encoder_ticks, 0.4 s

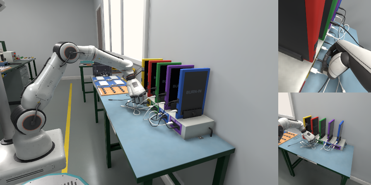R joints -18 29 81 -59 86 108, 718 74 33, 31 10 -95, -13 -98 -14, 0, tips 24 56 155, 27 75 157, 9 64 89, -14 61 80, -31 59 73. Torso joints 272. Base. Camera 187 -812 452, 47 83 -30, 88 -48 2
1848,2379,2975,1372,3029,3282,0,24,56,155,27,75,157,9,64,89,-14,61,80,-31,59,73,272,0,0,2048

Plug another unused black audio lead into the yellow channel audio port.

1850,2393,2952,1369,3034,3273,0,28,82,139,32,51,140,9,64,89,-14,62,79,-31,59,73,272,0,0,2048
